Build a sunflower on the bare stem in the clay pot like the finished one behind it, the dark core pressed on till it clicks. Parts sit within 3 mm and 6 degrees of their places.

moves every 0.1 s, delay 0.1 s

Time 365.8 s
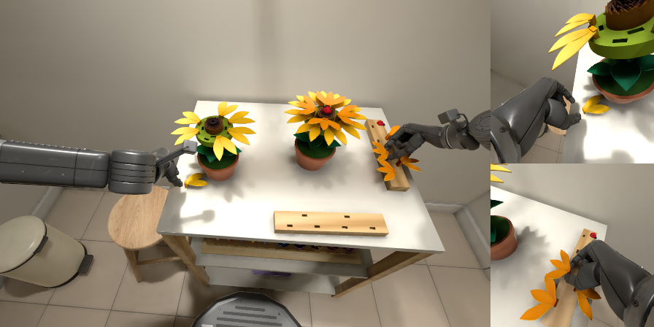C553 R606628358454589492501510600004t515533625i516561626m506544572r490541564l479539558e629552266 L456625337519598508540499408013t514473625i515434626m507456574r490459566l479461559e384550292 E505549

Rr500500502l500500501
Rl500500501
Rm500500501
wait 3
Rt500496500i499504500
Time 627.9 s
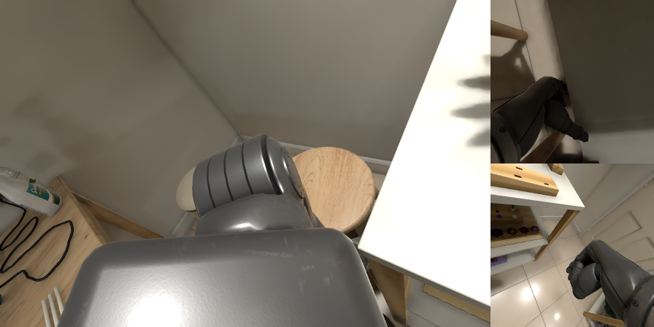C543 R573561156500600500600500501000t521544580i517548625m506543574r490540566l478539560e510547096 L522744299492576436479436426070t515511623i515395624m507456574r490460566l479461559e481629286 E586549

L493499498499507504500t500499500i500501500e499500506
L493499499499510504500t500499501
L493500500499512503500t500496501i500502500
L494501502500512501500t500497501
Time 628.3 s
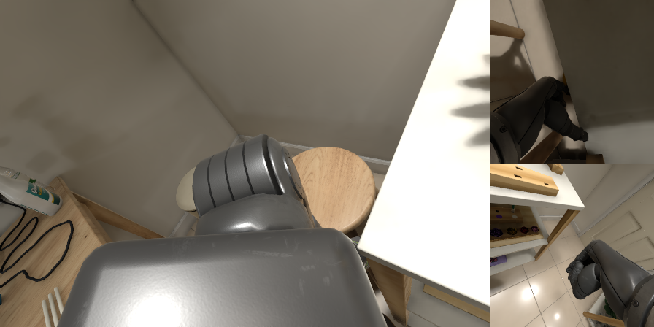C543 R573561156500600500600500501000t521544580i517548625m506543574r490540566l478539560e510547096 L519744298483575436476434429068t515510623i515400625m507456574r490460566l479461559e480629287 E586549

L496501501501512500500t500495501i500499500
L497501501501510500500r500500499
L498502501501508500500m500500499l500500499
L499502502501506499500t500496500i500501500m499500500r501500500l500500501
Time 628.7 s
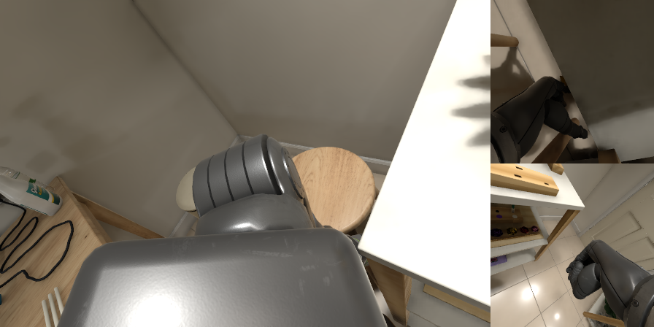C543 R573561156500600500600500501000t521544580i517548625m506543574r490540566l478539560e510547096 L516745298472575441466434433062t515506624i515401626m507456574r490460566l479461559e480629289 E586549

L498502501502505499500t500496500i500502500l500500501
L498501501502504499500t500496500i500502500m500500501
L499501501501503499500t500496500i500503500
L500502501501503499500t500496500r499500500
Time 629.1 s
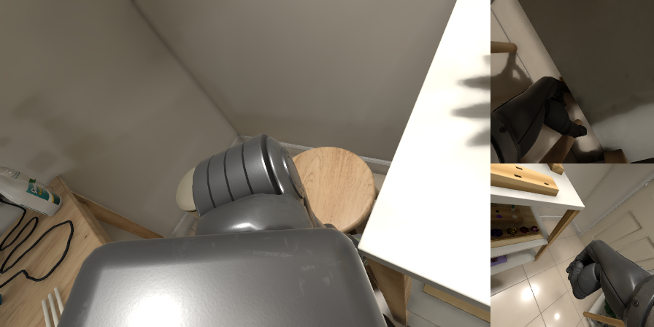C543 R573561156500600500600500501000t521544580i517548625m506543574r490540566l478539560e510547096 L516746299469577445460436434057t515501625i515403626m506456574r491460566l478461560e481629290 E586549

L500502501502502499500t500496500i500505500
L500502501t500496500i500507500
L499502501501501499500t500496500i500504499
L500501501501501499500t500496500
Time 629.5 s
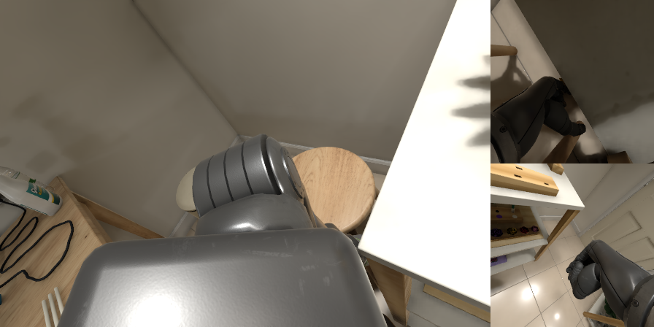C543 R573561156500600500600500501000t521544580i517548625m506543574r490540566l478539560e510547096 L516747300468579447457438434049t515496625i515409626m506456575r490460566l478461560e482629290 E586549

L500501501502500499500t500496500i500503500
L501501501502500499500t500497500i500505500
L500502501501500499500t500497500i500505500
L500502501501501499500t500497500i500504500
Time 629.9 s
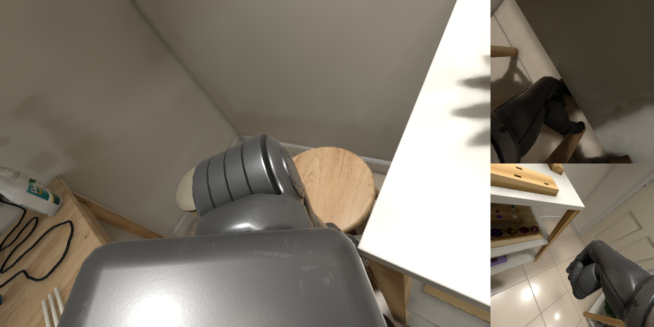C543 R573561156500600500600500501000t521544580i517548625m506543574r490540566l478539560e510547096 L516748300469580449456440433042t515492625i515414626m506456575r490460566l478461560e482629290 E586549

L500501501501501498500t500497500i500505500
L501501501502501498500t500497500i500505500
L500501501t500495500i500505500
L501501501502501499500t500497500i500505500
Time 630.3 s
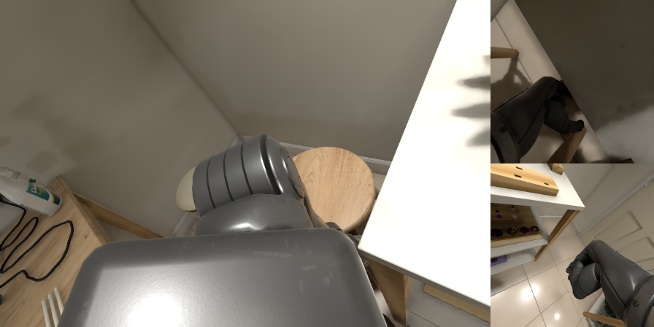C543 R573561156500600500600500501000t521544580i517548625m506543574r490540566l478539560e510547096 L516749301470582451454442432035t515488625i515420625m506456575r490460566l478461560e482629290 E586549

L501501501502501499500t500495500i500505500
L501501501502502499500i500505500
L501501501502502499500t500496500i500504500
Lt500496500i500503500
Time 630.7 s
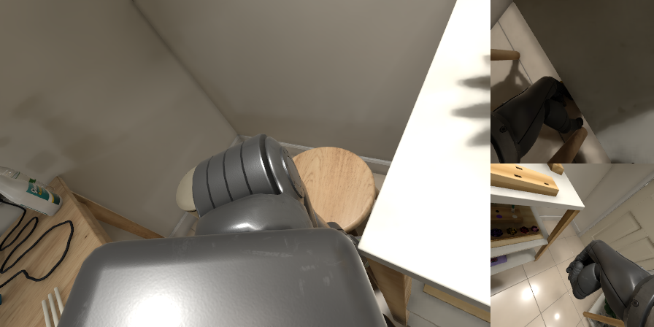C543 R573561156500600500600500501000t521544580i517548625m506543574r490540566l478539560e510547096 L516750301470583454452445432027t515483625i515426625m506456575r490460566l478461560e483629290 E586549

Lt500495500
Lt500499500i500502500m500500499r500500499l501500499
Lt500498500i500501500m500501500r501500500l501500500
hold
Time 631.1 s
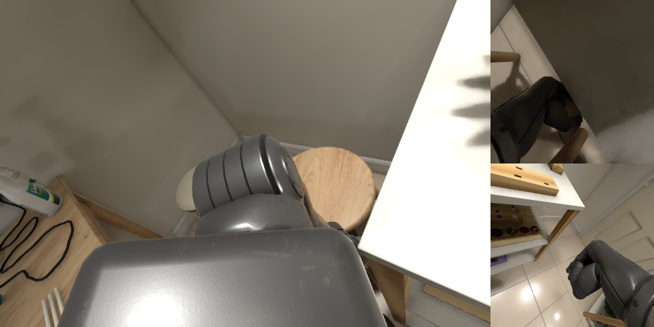C543 R573561156500600500600500501000t521544580i517548625m506543574r490540566l478539560e510547096 L517750302470584455451446432022t515479625i515429626m506456574r490460566l479461560e483629290 E586549

L499497500499500502500t500503500i500496500r500500501
L499493500498500505500
L499489500498500507500t500504500i500495500m500499500
L498488500498499508500t500505500i499495500
L498489500498498507500
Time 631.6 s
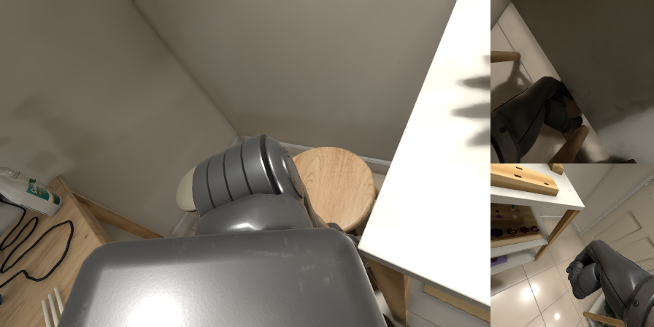C543 R573561156500600500600500501000t521544580i517548625m506543574r490540566l478539560e510547096 L516748301465581454455442433026t515482625i515425626m506457574r490460566l479461560e482629290 E586549

L498490500498497506500t500507500i500493500
L498491499498496506500t500503500i500497500
L499492498499495505500t500507500i500493500
L500492498499495504500t500503500i500497500
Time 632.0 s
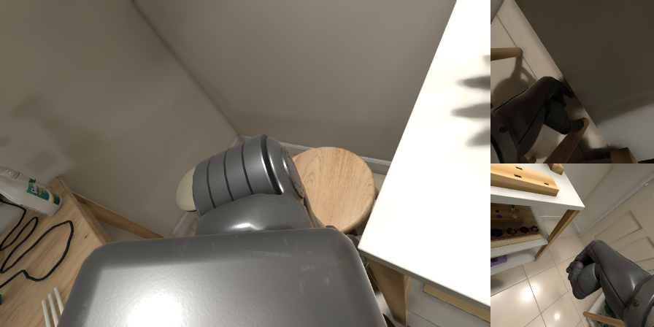C543 R573561156500600500600500501000t521544580i517548625m506543574r490540566l478539560e510547096 L515744301459577450463436432036t515488625i515418626m506456574r490460566l479461560e481629289 E586549

L500493498499494504500t500508500i500493500
L500493499498494504500t500504500i500497500
L501493498498494504500t500508500i500492500
L500494498498494504500t500505500i500495500
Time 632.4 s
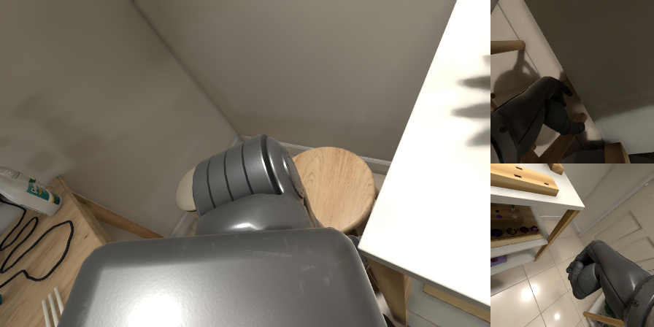C543 R573561156500600500600500501000t521544580i517548625m506543574r490540566l478539560e510547096 L515741300459573446473433431046t515495625i515412626m506456574r490460566l479461560e481629288 E586549

L501494498499493503500t500509500i500491500
L502494499499492503500t500505500i500495500
L503494498498492503500t501509499i501492499
L504494499498490504500t501505499
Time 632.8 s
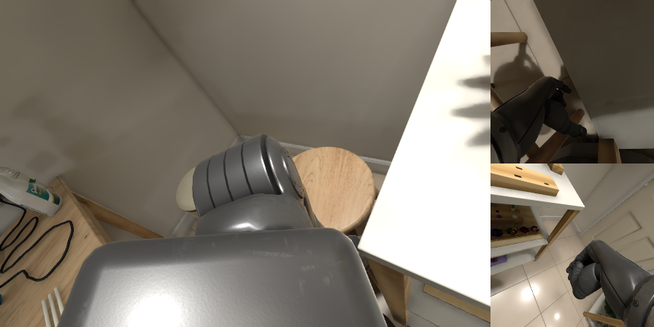C543 R573561156500600500600500501000t521544580i517548625m506543574r490540566l478539560e510547096 L515739299461570440483431430059t514504625i515403626m506456574r490460566l479461560e482629287 E586549

L505494499499486505500t500507498i500493498
L505495500500487504500t500504499i500496499
L503497499
L501498500499498500500
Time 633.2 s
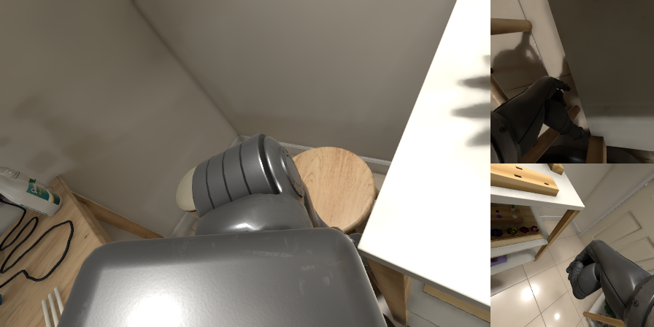C543 R573561156500600500600500501000t521544580i517548625m506543574r490540566l478539560e510547096 L518737299468567433499430429071t515511623i515395624m506456574r490460566l479461560e485629287 E586549

hold
L500499501500500500500
hold
hold
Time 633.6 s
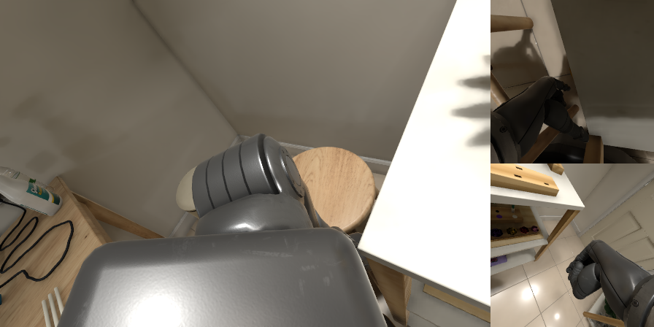C543 R573561156500600500600500501000t521544580i517548625m506543574r490540566l478539560e510547096 L518736299469567433500429429072t515512623i515395624m506456574r490460566l479461560e485629287 E586549

L502499500500493502500
L505498501500485504500
L507497503500482504500
L506497503501482504500
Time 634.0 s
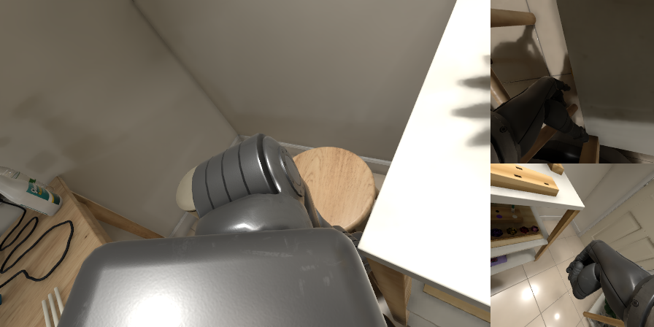C543 R573561156500600500600500501000t521544580i517548625m506543574r490540566l478539560e510547096 L519736298474566430509429430072t515512623i515395624m506456574r490460566l479461560e487628288 E586549

L506497503501482504500
L507497503501481504500
L506498504501482504500
L505498504501482504500
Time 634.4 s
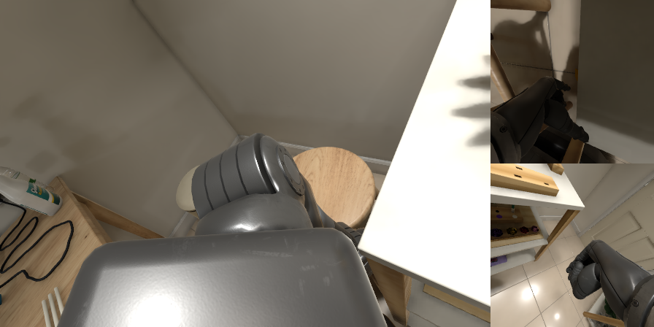C543 R573561156500600500600500501000t521544580i517548625m506543574r490540566l478539560e510547096 L522735300489566426531432434072t515512623i515395624m506456574r490460566l479461560e490628289 E586549

L505499504501482503500
L505499504501481503500
L505499505502481504500
L505498505502482504500
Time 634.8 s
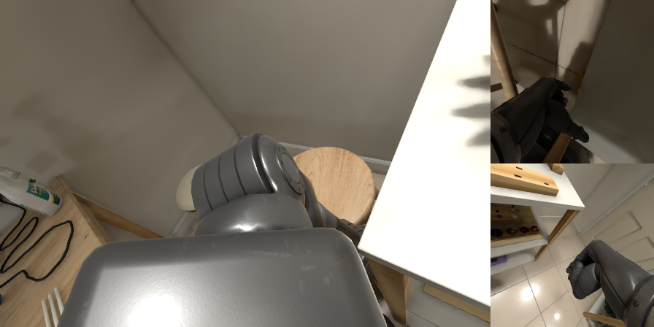C543 R573561156500600500600500501000t521544580i517548625m506543574r490540566l478539560e510547096 L525735301505567426550435444072t515512623i515395624m506456574r490460566l479461560e492627290 E586549

L504498505502482504500
L503499505501483504500
L502499503501489503500
hold
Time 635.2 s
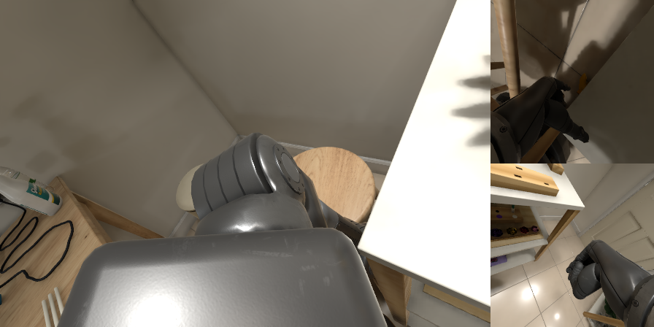C543 R573561156500600500600500501000t521544580i517548625m506543574r490540566l478539560e510547096 L527735303519570431567439457072t515512623i515395624m506456574r490460566l479461560e494627291 E586549

hold
hold
hold
Li502499500m499500511r500501505l500500501
Li504499500m498491531r499498525l501503512
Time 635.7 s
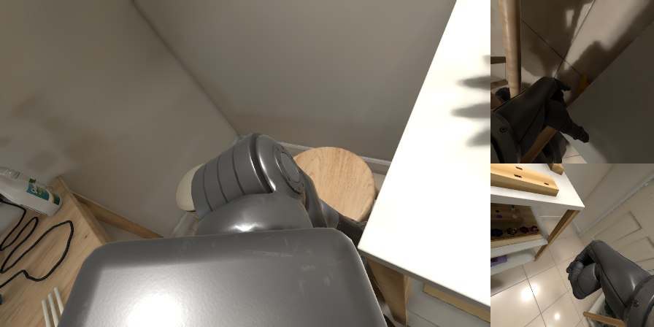C543 R573561156500600500600500501000t521544580i517548625m506543574r490540566l478539560e510547096 L528735304521571432569440459071t515512623i515395624m506456575r490460567l479461560e494627291 E586549

Li505499500m498463547r497473549l499491537
Lm498441537r497439548l493459546
Lm500448518r499440527l491438529
Lr500465506l494449506
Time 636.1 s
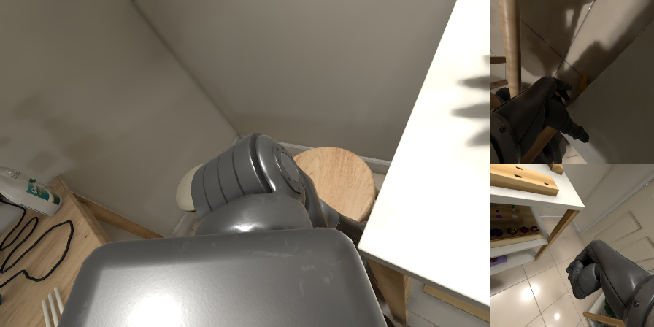C543 R573561156500600500600500501000t521544580i517548625m506543574r490540566l478539560e510547096 L528735304521571432569440459094t515512623i520396625m504411626r487420622l475438607e494627291 E586549

Lm500490499r500486498l499472494
Lr500492499l501489495
L500500498499500498500r500494499l500494497
L499499494497501494500
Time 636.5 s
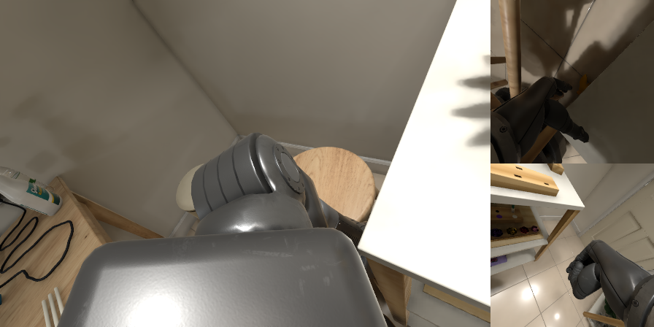C543 R573561156500600500600500501000t521544580i517548625m506543574r490540566l478539560e510547096 L528735304521571432569440459096t515512623i521396625m504393625r487394622l472397603e494627291 E586549

L499500491497500490500
L500501490497499488500e482504490
L502502491498497486500e480504494
L502504492499495486500e479503496
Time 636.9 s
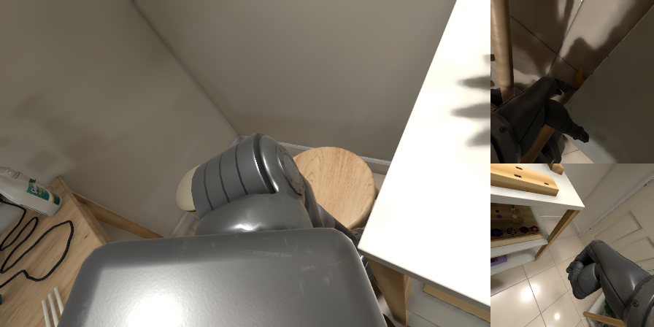C543 R572561156500600500600500501000t521544580i517548625m506543574r490540566l478539560e510547096 L528735300530564430560430462096t515512623i521396625m504393625r487393622l472395602e490628288 E586549

L501503494499495488500e485501498
Le493501500
hold
L500500501
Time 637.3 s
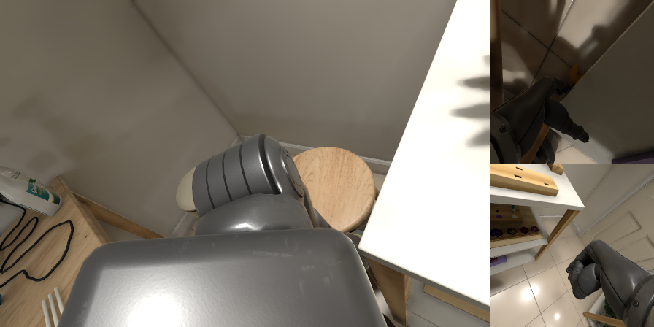C543 R573561156500600500600500501000t521544580i517548625m506543574r490540566l478539560e510547096 L530736298542559431552422466096t515512623i521396625m504393625r487393622l472395602e484629287 E586549

hold
hold
L501501499500497501500
L502504497500495502500
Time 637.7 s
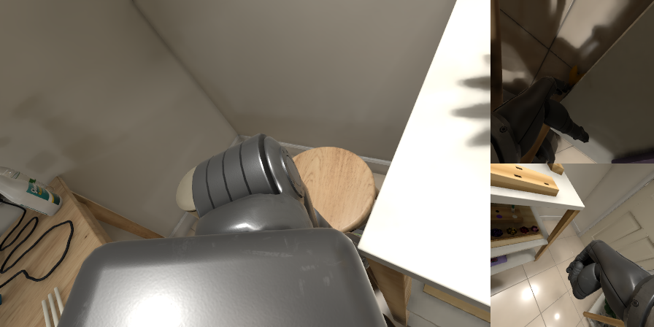C543 R573561156500600500600500501000t521544580i517548625m506543574r490540566l478539560e510547096 L529736298542559431553422466096t515512623i521396625m504393625r487393622l472395602e484629287 E586549

L503506496499493500500
L503507496499493498500
L502507497500493496500
L502506496500494495500
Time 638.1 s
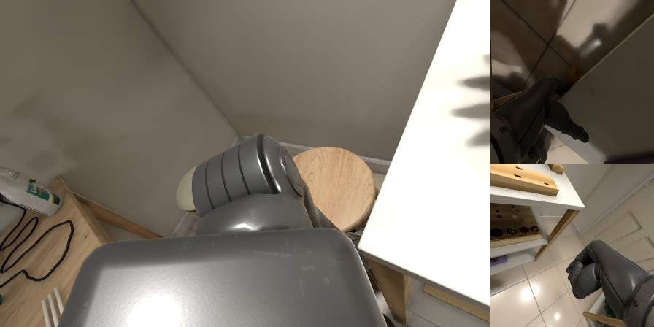C543 R573561156500600500600500501000t521544580i517548625m506543574r490540566l478539560e510547096 L531739297549558435555422471096t515512623i521396625m504393625r487393622l472395602e486629288 E586549

L501506496500495495500
L502505496501497496500
L501503498501498498500
hold
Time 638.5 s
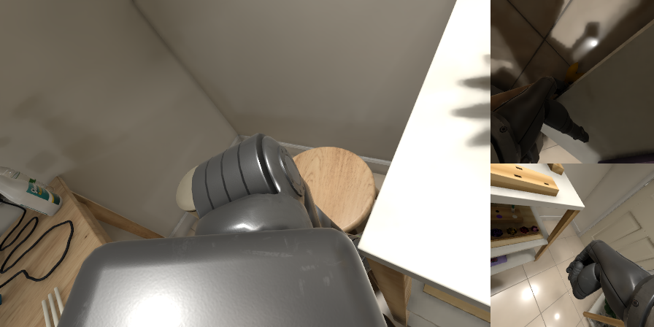C543 R573561156500600500600500501000t521544580i517548625m506543574r490540566l478539560e510547096 L532741296556555438552419474096t515512623i521396625m504393625r487393622l472395602e486629288 E586549

hold
hold
hold
L498500501501501501500
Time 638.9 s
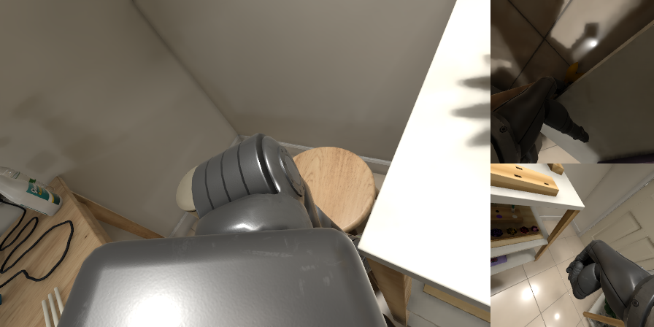C543 R573561156500600500600500501000t521544580i517548625m506543574r490540566l478539560e510547096 L532742296556555439552419474096t515512623i521396625m504393625r487393622l472395602e486629288 E586549

L497500502502502503500
L496500503502504505500
L495499502501504505500
L494499502501504505500
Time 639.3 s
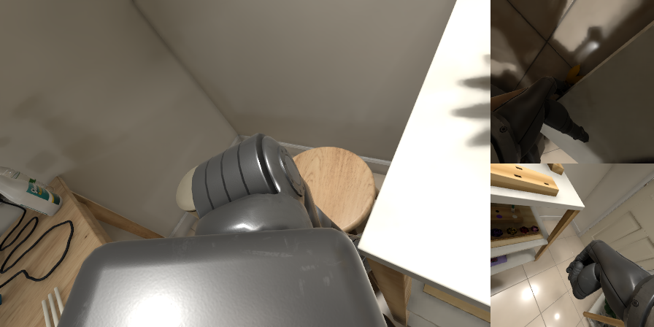C543 R573561156500600500600500501000t521544580i517548625m506543574r490540566l478539560e510547096 L531742296551559438555422470096t515512623i521396625m504393625r487393622l472395602e486629288 E586549

L494499501502504505500
L494500501502504505500
L494500500502504505500
L494500501502504504500
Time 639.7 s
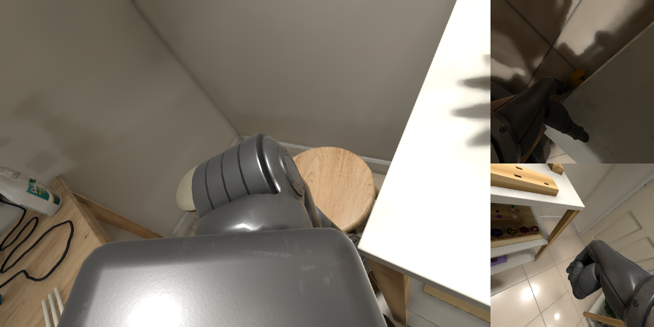C543 R573561156500600500600500501000t521544580i517548625m506543574r490540566l478539560e510547096 L528742297543564437558427465096t515512623i521396625m504393625r487393622l472395602e486629288 E586549

L495500501502504504500
L494500501502504504500
L496499501501503503500
L497499500
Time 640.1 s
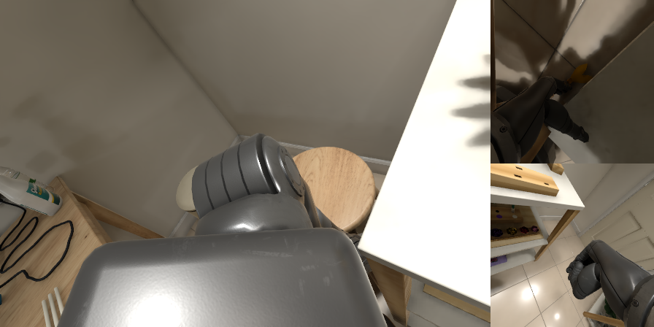C543 R573561156500600500600500501000t521544580i517548625m506543574r490540566l478539560e510547096 L525743297536569437561431460096t515512623i521396625m504393625r487393622l472395602e486628288 E586549

hold
L500499500500500500500
hold
hold
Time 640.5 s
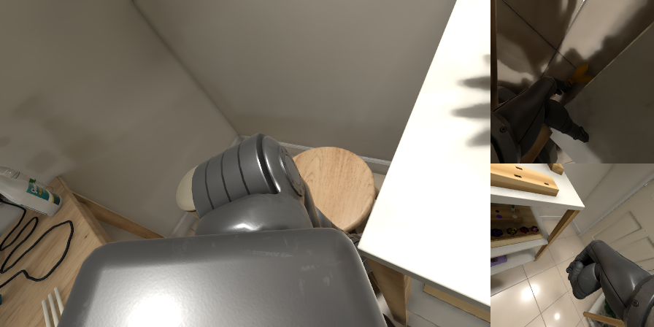C543 R573561156500600500600500501000t521544580i517548625m506543574r490540566l478539560e510547096 L525743297535569437561432460096t515512623i521396625m504393625r487393622l472395602e486628288 E586549

hold
hold
hold
hold
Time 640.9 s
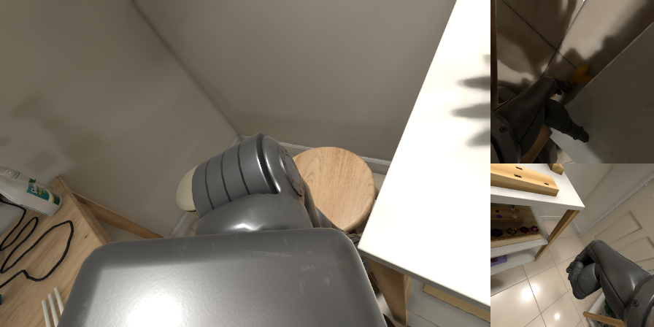C543 R573561156500600500600500501000t521544580i517548625m506543574r490540566l478539560e510547096 L525743297535569437561432459096t515512623i521396625m504393625r487393622l472395602e486628288 E586549

hold
hold
hold
hold
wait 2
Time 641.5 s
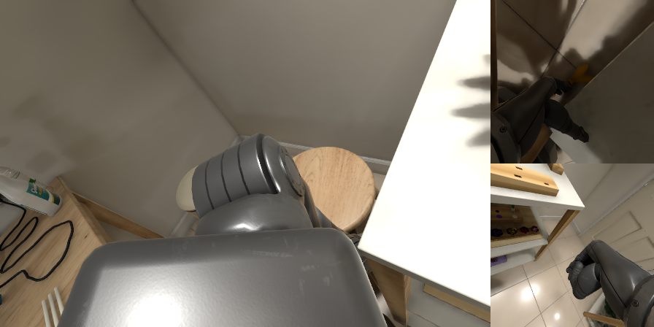C543 R573561156500600500600500501000t521544580i517548625m506543574r490540566l478539560e510547096 L525743297535569437561432460096t515512623i521396625m504393625r487393622l472395602e486628288 E586549

L499494499499505504500
L499488498498511508500
L500487499499516508500
L498490499500518506500
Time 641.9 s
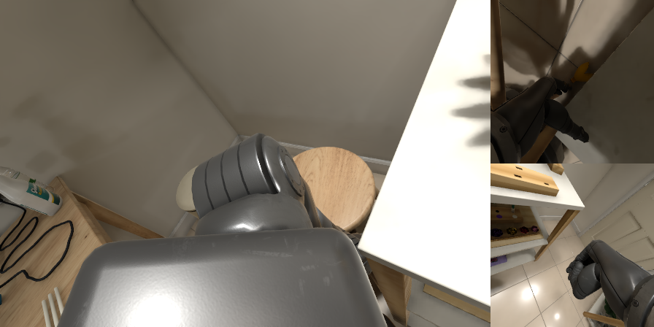C543 R573561156500600500600500501000t521544580i517548625m506543574r490540566l478539560e510547096 L524740296524570433561435454096t515512623i521396625m504393625r487393622l472395602e487628287 E586549

L497493499500519503500
L497495499501520502500
L497497500501520501500
L497499501501520500500
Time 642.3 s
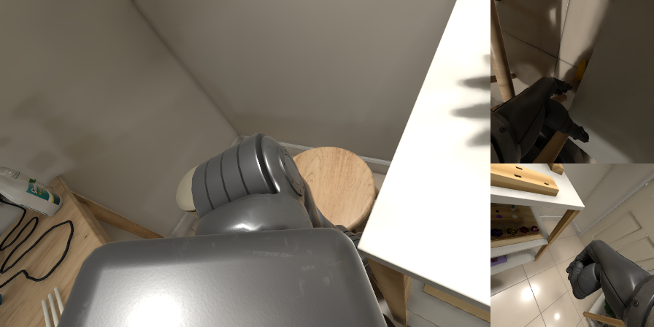C543 R573561156500600500600500501000t521544580i517548625m506543574r490540566l478539560e510547096 L522738296502572430550439438096t515512623i521396625m504393625r487393622l472395602e488628287 E586549

L497499501501520499500
L497499501502520499500
L497499502502519499500
L497499503501519499500
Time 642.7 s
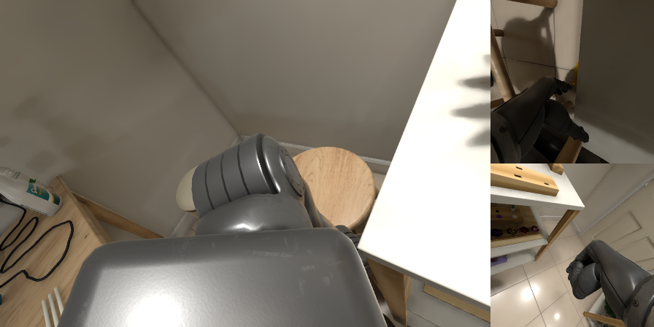C543 R573561156500600500600500501000t521544580i517548625m506543574r490540566l478539560e510547096 L520738297483573434530440426096t515512623i521396625m504393625r487393622l472395602e487628287 E586549

L497499504501519500500
L497499503501520500500
L497499503502520500500
L497499504502520500500
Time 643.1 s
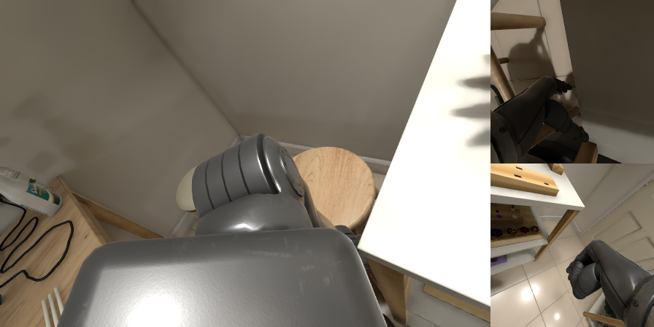C543 R573561156500600500600500501000t521544580i517548625m506543574r490540566l478539560e510547096 L519737298466574442508441420096t515512623i521396625m504393625r487393622l472395602e486628288 E586549

L497499505502519501500
L498499506502519501500
L498500506502520501500
L498500506502520501500
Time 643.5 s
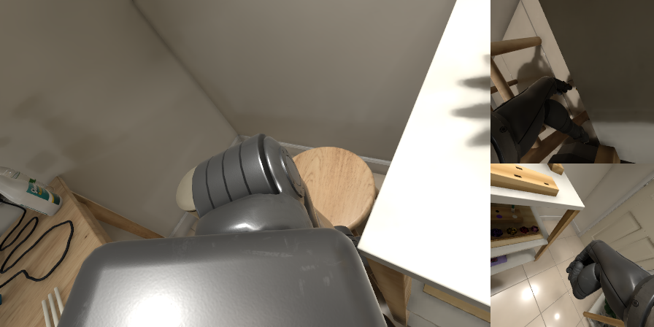C543 R573561156500600500600500501000t521544580i517548625m506543574r490540566l478539560e510547096 L517737301451575456486444419096t515512623i521396625m504393625r487393622l472395602e485629288 E586549

L497499506502519501500
L498499506502518501500
L499499505502512500500
hold
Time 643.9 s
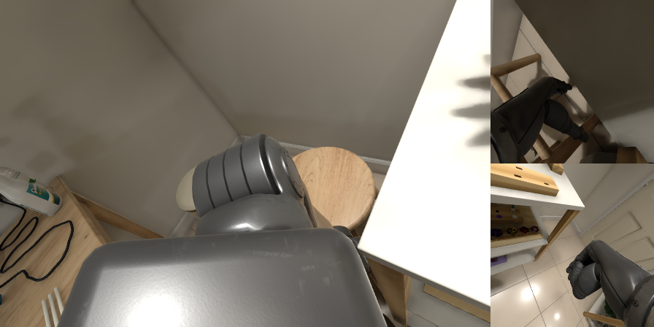C543 R573561156500600500600500501000t521544580i517548625m506543574r490540566l478539560e510547096 L516737304440575473466446423096t515512623i521396625m504393625r487393622l472395602e484629288 E586549

hold
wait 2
Lm500507500r500502500
Li498498499m500533494r500521501l501508504
Li496498499m501556473r501552487l504537506
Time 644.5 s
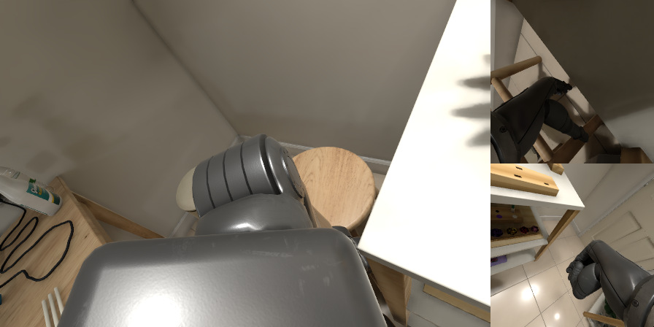C543 R573561156500600500600500501000t521544580i517548625m506543574r490540566l478539560e510547096 L516737304440576475465446423096t515512623i521396625m504398625r488395622l472395602e483629289 E586549

Li495498499m502551457r502562457l507561487
Li498498499m499528461r502541447l506554457
Lm500509479r501514464l503528456
Li498499500m501502493l500504473
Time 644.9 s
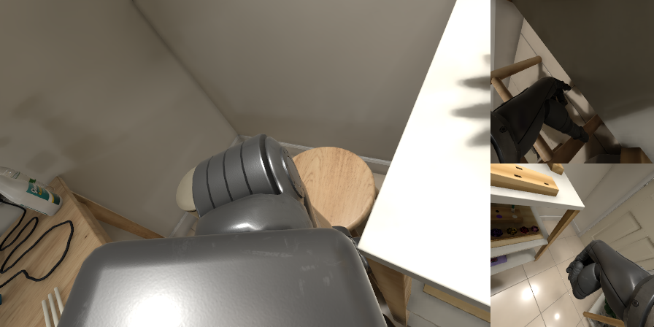C543 R573561156500600500600500501000t521544580i517548625m506543574r490540566l478539560e510547096 L516737304440576475465446423072t515512623i517395624m505456582r489460576l478462577e483629289 E586549

L499500500m501500494r501500498l501499493
Lr501500498l501500498
Lt500498501i500502501r500499496l501499497
L499502502502499498500i500502501r500500496
